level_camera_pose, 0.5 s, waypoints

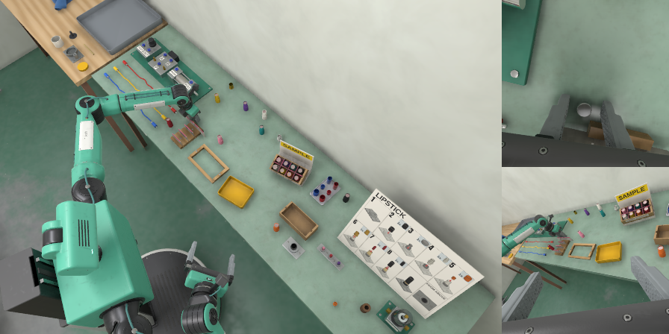R -183 1082 261, 6 43 90, 89 39 -24, 110. L -372 1477 1024, 10 99 11, 74 0 -68, 39. Base. Camera 1490, -6 89 45, 100 7 0
R454770315506543590589539476110 L407869506510599511574500432039 B500500500

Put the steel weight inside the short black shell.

R454770316 L407868506511599511574500432040
